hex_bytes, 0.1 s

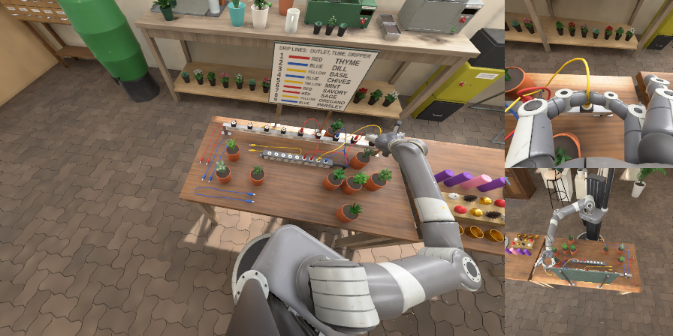R 678 715 591, 22 60 77, 97 -6 -23, 0, tips 0 -15 157, 30 102 173, 0 8 159, -30 102 173. Base. Head 35 61. Camera 857, 0 87 49, 100 0 0

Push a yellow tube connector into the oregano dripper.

800800800800800800D868007E07FE8008307D98008388098008247E4800800800800800
